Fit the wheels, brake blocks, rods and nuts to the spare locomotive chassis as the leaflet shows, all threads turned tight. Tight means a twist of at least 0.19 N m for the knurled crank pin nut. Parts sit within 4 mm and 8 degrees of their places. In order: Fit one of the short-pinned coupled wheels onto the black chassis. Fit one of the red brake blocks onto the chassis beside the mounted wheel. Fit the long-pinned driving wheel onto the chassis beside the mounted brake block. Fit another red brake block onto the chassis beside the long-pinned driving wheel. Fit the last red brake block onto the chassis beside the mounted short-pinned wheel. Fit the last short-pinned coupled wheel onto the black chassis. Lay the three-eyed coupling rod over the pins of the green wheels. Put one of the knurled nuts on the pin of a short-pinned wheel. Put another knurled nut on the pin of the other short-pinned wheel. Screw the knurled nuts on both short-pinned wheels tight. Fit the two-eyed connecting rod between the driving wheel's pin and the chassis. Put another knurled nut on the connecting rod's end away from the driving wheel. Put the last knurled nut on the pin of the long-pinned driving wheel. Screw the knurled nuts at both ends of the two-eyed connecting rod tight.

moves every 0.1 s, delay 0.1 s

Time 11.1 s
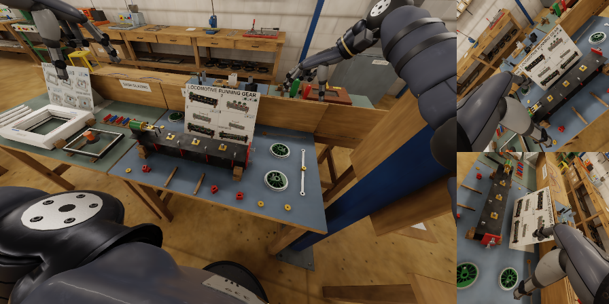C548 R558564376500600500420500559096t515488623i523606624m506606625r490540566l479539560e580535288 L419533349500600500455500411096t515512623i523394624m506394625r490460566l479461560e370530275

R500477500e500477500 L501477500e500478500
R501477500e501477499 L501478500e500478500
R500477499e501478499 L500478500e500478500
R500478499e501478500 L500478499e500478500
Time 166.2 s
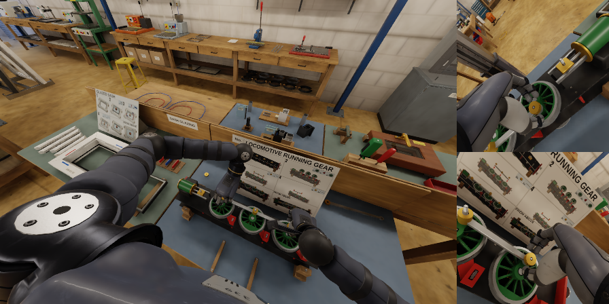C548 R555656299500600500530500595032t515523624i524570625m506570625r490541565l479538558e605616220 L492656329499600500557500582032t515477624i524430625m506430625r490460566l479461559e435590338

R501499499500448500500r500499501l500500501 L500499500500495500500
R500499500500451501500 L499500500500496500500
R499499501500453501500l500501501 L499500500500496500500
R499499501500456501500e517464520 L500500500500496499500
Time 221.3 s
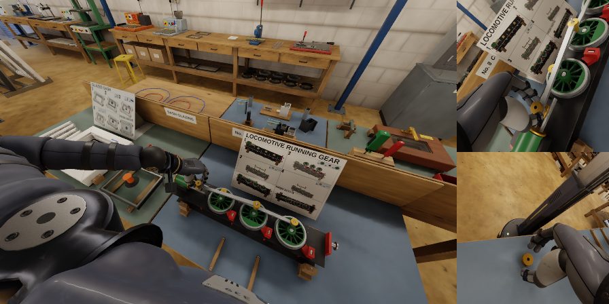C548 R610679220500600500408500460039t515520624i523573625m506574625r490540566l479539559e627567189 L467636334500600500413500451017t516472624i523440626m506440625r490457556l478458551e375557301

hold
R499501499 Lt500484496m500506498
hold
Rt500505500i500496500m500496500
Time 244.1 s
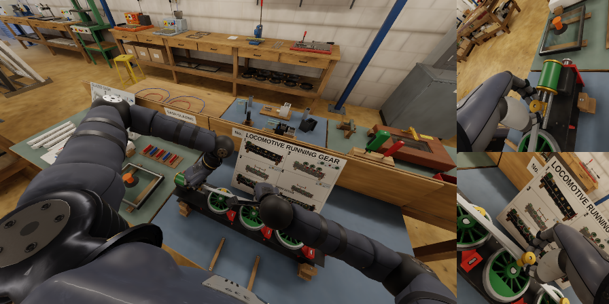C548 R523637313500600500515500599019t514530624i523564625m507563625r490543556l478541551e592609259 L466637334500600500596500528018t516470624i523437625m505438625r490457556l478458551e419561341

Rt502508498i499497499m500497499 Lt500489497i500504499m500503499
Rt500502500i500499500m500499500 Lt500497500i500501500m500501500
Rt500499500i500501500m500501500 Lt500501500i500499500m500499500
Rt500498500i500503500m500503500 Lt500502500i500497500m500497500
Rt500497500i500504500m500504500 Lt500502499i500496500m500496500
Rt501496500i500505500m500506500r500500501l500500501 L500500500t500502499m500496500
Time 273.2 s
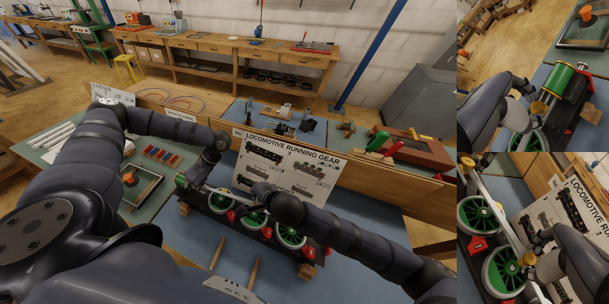C548 R523638313501600499469501595031t515524625i524570626m506570625r490541564l479539559e605600256 L466638333500600500572500570031t515476624i524430626m507430625r490460563l478460557e414563339

R500499500500452501500r500499501 L499500500500453499500r500500502l500500501
R498499498500454501500i500498499r500499501e513466510 L498500500500454499500e473498485
R496499496499455501500i501496499 L498500499500456499500l501500501
R495499494498455501500i502495499 L498499498500457500500
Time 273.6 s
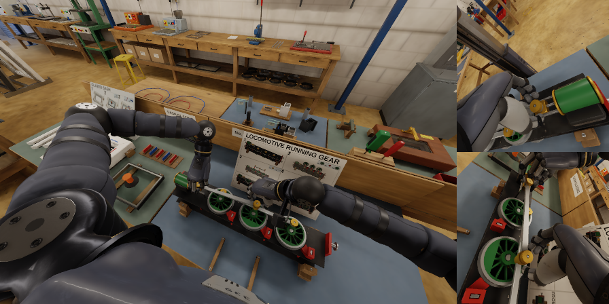C548 R524638314502600501415501552033t515524625i521574626m506570625r490540566l479539559e611586259 L466638333500600500508500600031t515476624i524430626m507430625r490460566l478460559e402562331

R494500491498454501500i503494499 L498498496500457500500
R494500487498452501500i504493499 L499498496501455499500
R495500484497449500500i506493499 L499498495501453499500
R499499491499449500500i503498500 L500498497501452499500m499503499
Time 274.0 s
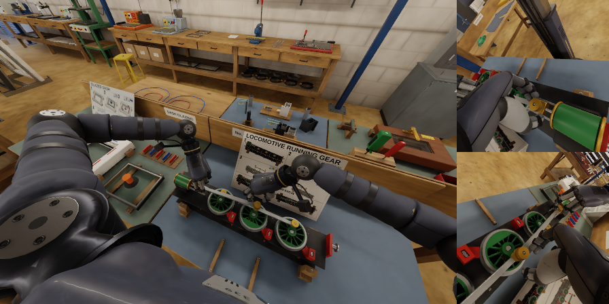C548 R523638314500600500400500496030t515524624i521569625m506569625r490540566l479539559e606584265 L466638332499600500451500587032t515476624i523430626m507427626r490460566l479460559e392562322

R500500499499450501500i501502501m501500500 L502499501500452500500m499504499
R501501503499451500500i500503501e465494529 L502500505500452500500
R501501503499456499500e468486527 L503500508501457499500m498505499
R501501502499462499500 L503501510503462499500m495507499
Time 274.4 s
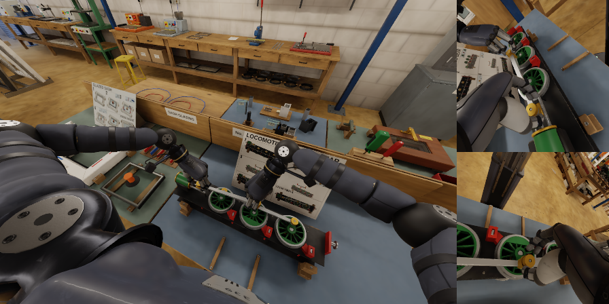C548 R523638314500600501430500429031t515524625i524568625m507570625r490540566l479539559e593583279 L466638332499600498406499533032t515476624i524430626m510426626r490460566l479460559e381559311

R501501503499466500500e475490517 L503501513503464500500
R501502504499469500500 L502501516503467500500m493508498
R500502505500471499500 L501503506500471500500m498502499
R499500501500472499500 L499501500500471500500m500498500
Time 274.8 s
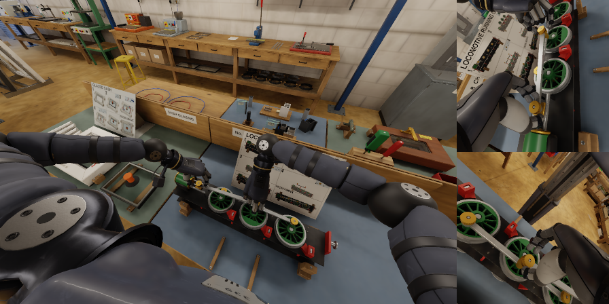C548 R523637313499600500476500403031t515523625i524569625m507570625r490540566l479539559e582578287 L466637334500600500402500481029t515476624i523431626m505433625r490460566l479460559e375557303

R499499497500478499500 L498500497500477500500m501496501
R500499497500490500500
R501500500500498500500
hold
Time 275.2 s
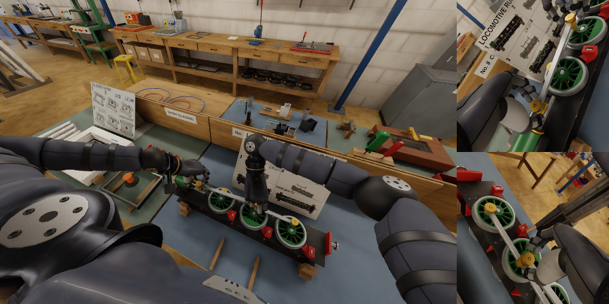C548 R523637314500600500506500400031t515524625i524569625m507570625r490540566l479539559e576577290 L466637334500600500412500452030t515476624i523431626m506430625r490460566l479460559e375557302

Rt500506500i500495500m500495500 Lt500496500i500506500m500505500
hold
Rt500506500i500494500m500495500 Lt499496500i500506500m500505500
Rt500504499i499498499m500498499 Lt499496500i500502499m500504500
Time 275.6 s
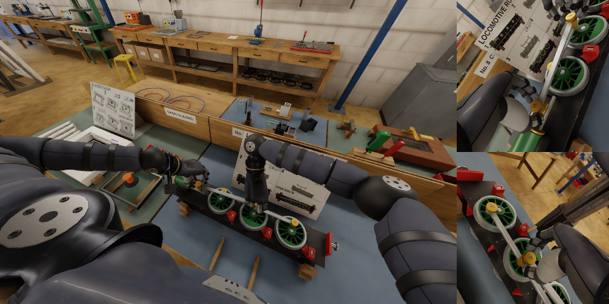C548 R523638313500600500506500400023t515528625i524566626m507566625r490540566l479539559e576577289 L466638333500600500412500452024t516473624i524435626m506434625r490460566l479460559e375556301

Rt501513496i499494498m499495498r500500498l500501499 Lt500498500i500504499m500501500
Rt502521493i498491497m499492497r500500497l501500497 Lt501491498i499508498m500504498r500500498l500500499
Ri499490497m499492497l501500497 Lt502484495i499511497m500507497r500500497l500500497
Rm500491497r500500497l501500497 Lt502483495m500507497
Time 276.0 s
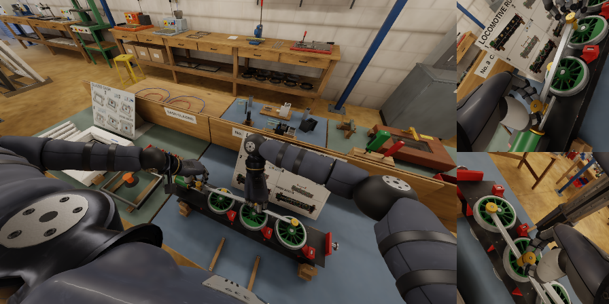C548 R523638313500600500506500400018t515531624i524563625m506564625r490540564l479539558e576577289 L466638333500600500412500452020t515471624i524436626m506437625r490460565l479460559e375556301

R500499498500506500500r500500497e504498499 L500500498500506500500t501484495i499512497m500507498r500500497l501500498
R500499499500518500500t502517494m500493497r500500497l500500498 L500500498500517500500t501486496m500506498r500500497l501499498
R500499499500526500500t501517495i498492498r500500497l500500498 L501500498500526500500t500487496i498511497m500505498l500499498
R500499499500528500500t501515495i498493498m500494497l500501498 L501500497500529501500t498489497i499511497m500503499r500500497l500500498
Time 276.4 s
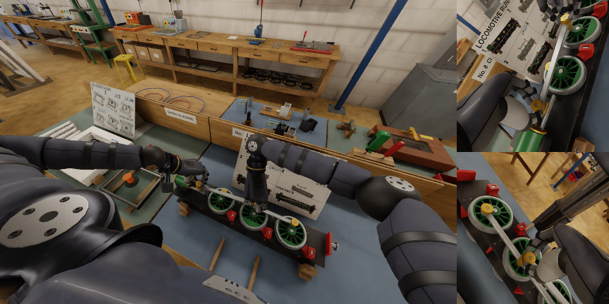C548 R523638313500600499488499401017t515531624i524563625m506563625r490540560l479539554e580578287 L466638334500600500406500467018t518470624i523435626m506439625r490460561l479460555e375557301

R500499498501530500500t501514496m500494498r500501497l500501498e523504488 L500500496500531501500t496491497i500510497m500501500l500500498
R500499498501532500500t502513496m500494498 L500500495499534500500t498492498m500501500r500499497l500499498
R500499499500535501500i499493498l500501499 L500500493498537500500t500494499i501510498l500499498
R499499498500541501500t501512497r499501499l500501499e531506478 L499501490498543501500t500495499e517505526
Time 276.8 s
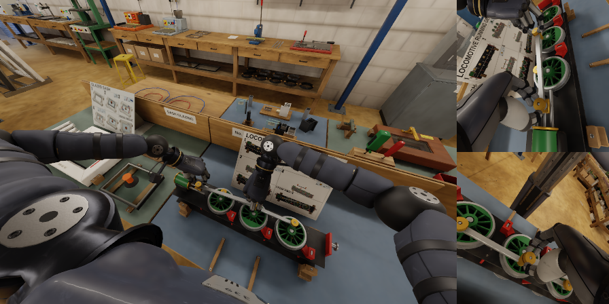C548 R523638313500600499444500417018t515531624i524563625m507564625r491541557l479540552e590580280 L466637335500600502401500512016t515468623i522433627m506440624r490459558l479459553e378559307

R500499498501546500500t501511497m499494498 L498501488498549501500r499499499e523504532
R500499498501548499500r499501499l500501499 L496501487498552502500t500504501i503504498m500497501r500500506l500501505
R499499498501549499500r500501499 L494501490499551501500r500501507l500502505
R498500499501547500500r500502499 L495501496499548501500t505503501i501503498
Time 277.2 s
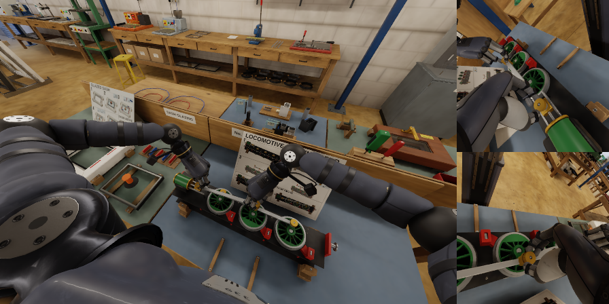C548 R523638313501600499404500472018t515531624i524563625m506564625r490542556l478542551e604582269 L466638334500600501433500574018t510470624i524436626m506439625r490459560l478460554e389561321

R499500500501545501500 L498501499499546501500t506499500r500500504l500500502
R499500499500543501500t502512497i499496499m500497499e516505479 L500500500500545501500t504497500r500500502l500500502e531501525
R499499499500542500500e505527477 L501500500500544500500i500500501r500500502
R499500499500544500500t502511497e495545474 L501500500500544500500t501496500
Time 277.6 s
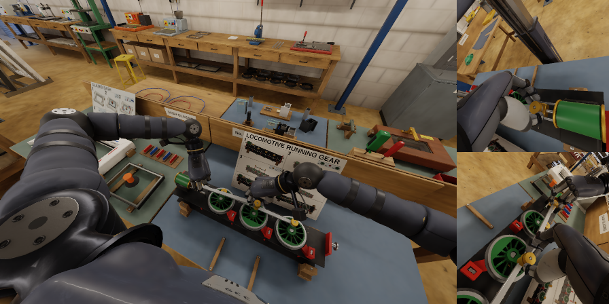C548 R523638313500600499408500538018t515530624i524562625m506563625r490543556l478542551e611586259 L466637333500600500497500600020t517472625i524438624m506436625r490460565l478460558e403562332

R499500499500548500500i499496499 L500500500500546501500t499496500i499500501l501500501
R500500500500550499500 L500500499500548501500t498495499i499500500
R500500500501550499500t502510498 L500500499500549500500t497495499e524500512
R500500500501549499500 L500500499500549500500t496495499m500502500
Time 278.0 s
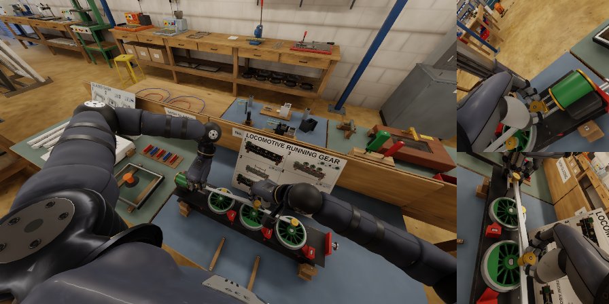C548 R523638313499600499448501585018t514530624i524563625m506564625r490543556l478542551e607599254 L466638334500600500555500583019t519471625i524437626m506437625r490460566l479461559e412563338

R500500500500549499500e462526514 L501500499500548500500t495495499e518496508
R500499500500537499500t503509498i499496499 L500500498500535500500t495494498
R500499500500517499500t503508498i499497499m500497499 L500500498500516500500t495494498
Rt503507498 Lt495493498
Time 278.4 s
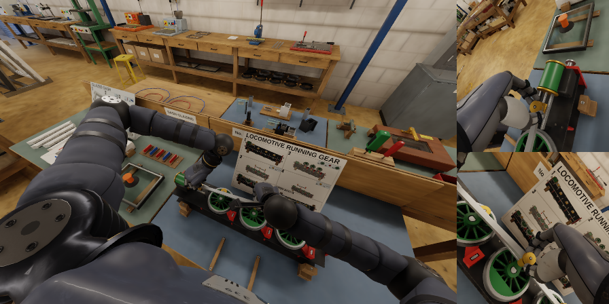C548 R523638313499600500512500599019t513530625i524563625m506564625r490543556l478542551e593610257 L466637334500600500595500531019t517471625i524437626m506437626r490460566l479461559e419562341

Rt503506498i499498499m500498499r500499501l500500501 Lt495493498
Lt495492498m500503499
R500500499500500500500t503508498m500497499l501499501 L500500499500500500500t496492497
Ri500497499 Lt496492497m500503498
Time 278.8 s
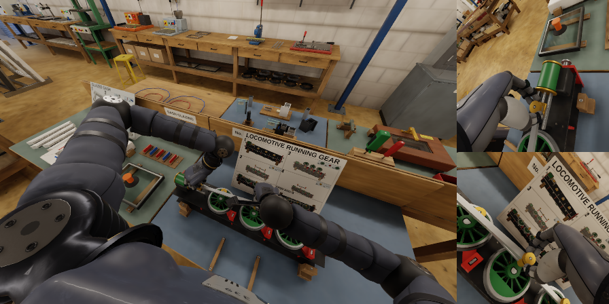C548 R523638313499600500515500599020t514529624i523563625m506564625r490542557l478542551e592610258 L466637334500600500596500528019t515471625i524437626m506436626r490460566l479461559e420562341

R500499499
Lt497492498m500504498
Lt497491498m500505498
Rt503506499m500498499 Lt497495498i500497500m500502498
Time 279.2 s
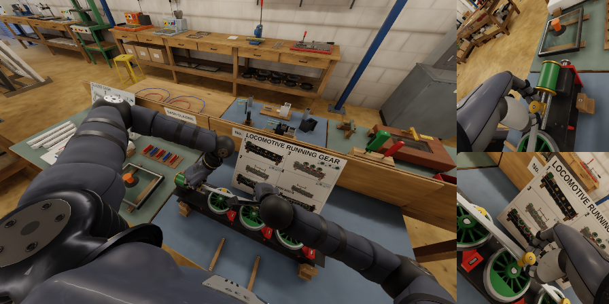C548 R523638313499600500515500599019t514529624i524563625m506564625r490542557l479541552e592610258 L466638334499600500596501527019t514470624i524437626m506436626r490460566l479461559e420562341

Rt501503500i500499500m500499500 Lt497500498i500493500m500496498
Rt500499500i500501500m500501500 Lt497501498i500493500m500495499
Rt500498500i500502500m500502500 Lt498502499m500495500
Rt500497500i500503500m500503500 Lt500502500m500497501
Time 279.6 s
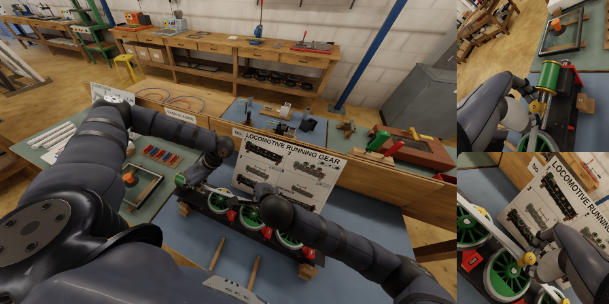C548 R523638313499600500515500599021t514529625i524564625m506564625r490542557l479541552e592610258 L466638334499600500596501527025t512472623i524431626m506433624r490460566l479461559e420562341

Rt500496500i500504500m500504500 Lt501502500
Ri500504500m500504500r500498502l500499502 Lt502503501
Rt501497500i500503500r500497504l501497503 Lt502503501
Rr500499506l500499505 Lt502502501
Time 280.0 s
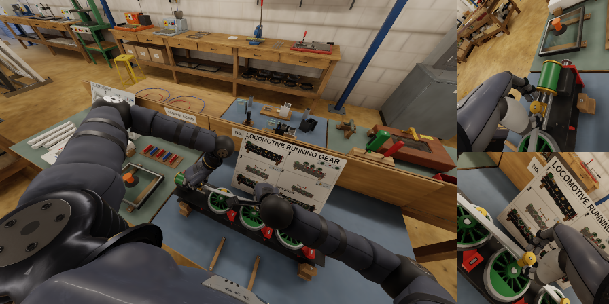C548 R523637313499600500515500599029t514525624i524568625m506569625r490542557l479541552e592610258 L466638334500600500596500528030t513475623i524430626m506430625r490460566l479461559e420562341

Rl500500504
R500500500500499500500r500500502l500500502
R500500500500482500500r500500502l500500502 L500499500500494500500
R500500500500460499500i500501500r500500502 L500499500500488499500
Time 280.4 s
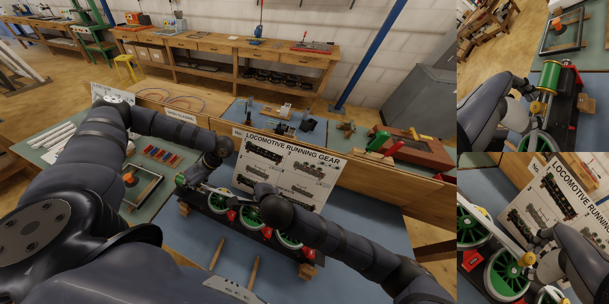C548 R523638313499600500515500599032t515523624i524570625m506570625r490540563l478539557e592610258 L466638334500600500596500528032t515477624i524430626m506430625r490460566l479461559e420562341

R501500499500448499500r500500502l501500502e539468491 L501500500500485499500
R501500499500446500500r500500502 L501500500500484500500
R501500500500449501500e526462502 L500500500500484500500
R498500498499452501500i500497500 L499500500500486500500
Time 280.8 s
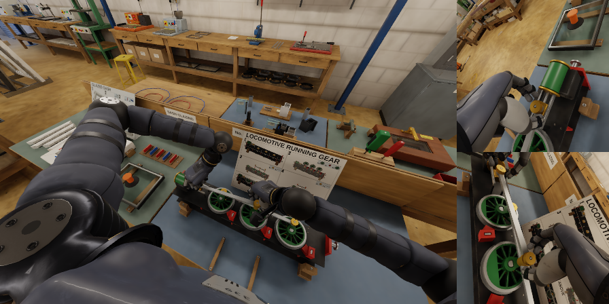C548 R523638314502600500448501585033t515523624i524573626m506570625r490540565l479539559e606598255 L466637334500600500588500547032t515477624i524430626m506430625r490460566l479461559e418562341

R496499496499454501500i501495500 L498500499500487500500
R495499493499455502500i502494499 L498499498500487500500
R494500490498455501500i504493499 L499498497501487500500
R494500487498451500500i506492499 L499498496501486500500
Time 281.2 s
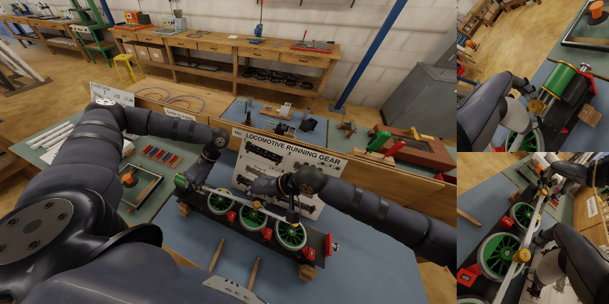C548 R524638315501600502404501527035t515523624i518575626m506570625r490540566l479539560e609584261 L466638333500600499574500567032t515477624i524430626m506430625r490460566l479461559e415563338

R494500484497447500500i507492499 L499498495500485499500
R497500487498445500500 L499498495500485499500
R499499496499445500500i501500500 L500499498500485500500
R499500502499445500500i499503501e461489534 L500501502500484500500
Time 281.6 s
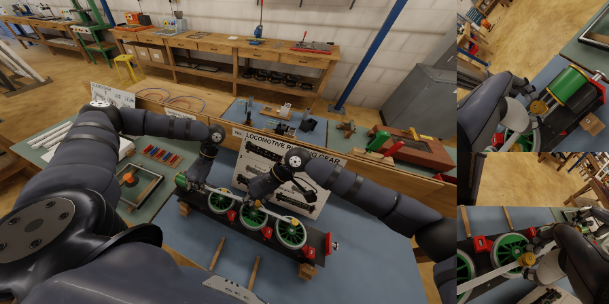C548 R523638314501600501408501461030t515523624i525567625m506570625r490540566l479539560e601584273 L466637334501600500560500580032t515477624i524430626m506429625r490460566l479461559e413564339

R500501503499445500500e460483533 L500501503500484500500
R500500501499445500500i499503500 L499500501500484500500
R499499498499446499500e461486523 L500499498500484500500
R499499497500446499500 L500499497500484500500e493498496
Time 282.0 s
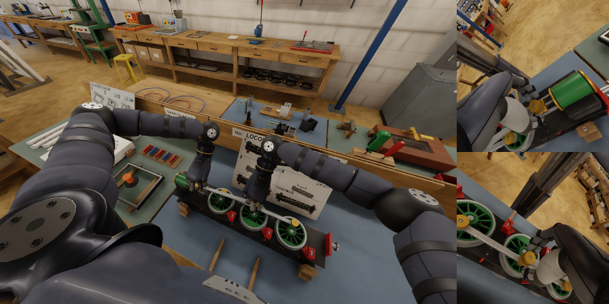C548 R523638313499600500477500403032t515523624i524570625m506570625r490540566l479539560e580578287 L466638334500600500535500594032t515477624i524430626m506429625r490460566l479461559e408564335

R500499499500448499500e471493512 L500500499500485500500
R501500501500465499500 L501501500500490500500
R502501501500486500500 L501501498
R502501501 L501500497
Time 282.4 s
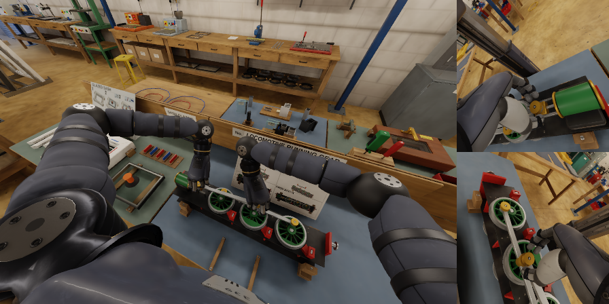C548 R523638313500600500536500407032t515523624i524571625m506570625r490540566l479539560e572576291 L467638334500600500518500598032t515477624i524430626m506429625r490460566l479461559e406563334

hold
L501500499
Rt500503500i500499500m500498500 Lt500498500i500503500m500502500
R500500500t500512500i500490500m500489500 Lt500489500i500511500m500510500
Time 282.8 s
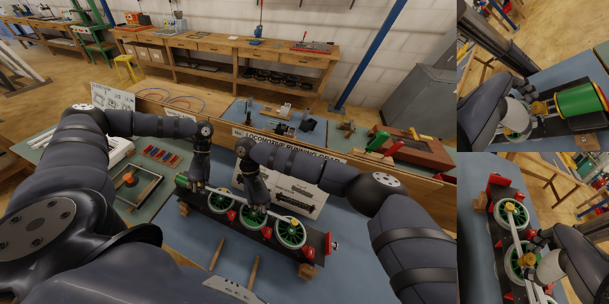C548 R523638314500600500538500408032t515523624i524571625m506570625r490540566l479539560e572576291 L466638333500600500518500598032t515477624i524430626m506429625r490460566l479461559e405563334

Ri500489500m500489500 Lt500489500i500511500m500511500
Rt500505500i500493500m500495500 Lt501498499i500500499m500499500
Rt501505498i499499499m500497498 Lt502488496i499502498m499500498r500500498l500500499
Rt503521493i498492497m500490495r500500498l500500498 Lt503472489i498510495m499508495r500500497l500500497
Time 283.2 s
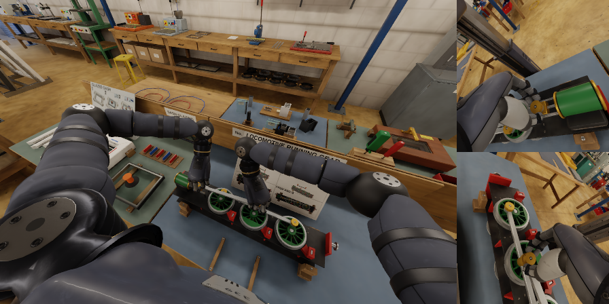C548 R524638313500600500538500408019t514529625i524563626m506563626r490540566l479539560e572576290 L467638333500600500518500598021t515473625i524437626m507437625r490460566l479461559e406563334

Rt504534486i497486495m499484493r500500497l500500497 Lt504462482i498516493m499515492
Rt506540480i497482493m499480490r500500497 Lm500512494r500500497l501500498
R500500499500502500500i497481493m499479490r500500497l501501497 L500499497500501500500t504463482i497519493m500514494r500500497l501499498
R500500498500518500500r500500497 L500499497500518500500r500500497l501499498
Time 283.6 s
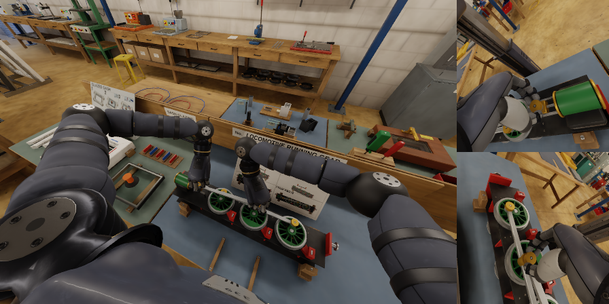C548 R524638313500600500538500408016t514532624i523562625m506563625r490540563l479539557e572576290 L467638333500600500518500598016t515469623i524438624m506438623r490460563l479460556e406563334

R501500498500540500500t506537482i498482493m499480490r500500497l501501498 L499499497500540500500r500500497l500500498
R501500499500551500500t506535484i498483494m499481491r500500497l500500498e528511486 L500499497500552500500r500500497l500500498e527498514
R500500499500552500500t508533485i497485494m499481491l500500498 L500499497500553501500
R499499499501536500500t512530487i496489495m499482492r500501497l500500498 L499499498500536501500r500499498l500499498
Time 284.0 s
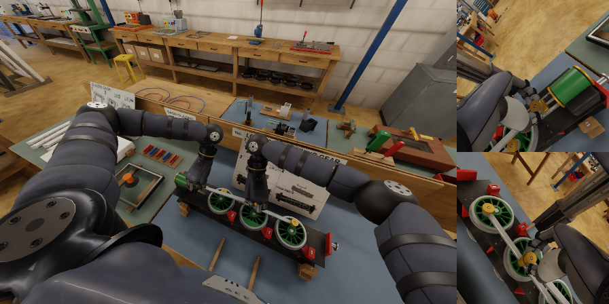C548 R524638313500600500489500401015t509532624i525560625m506564626r490540560l479540554e579579287 L467638333501600500562499578016t516469624i523438625m506439623r491460559l479460554e413563338

R498499499501515501500t514528489i496490496l500501498 L499499499500515500500
Rt516526490i497492497 Li498521491r499499498
R498499500500500500500t516526490i498491497r499501499l500501499
Rt512523492i498491497m499486494 Lt500468486i497518493m499510495r500499499l500499499
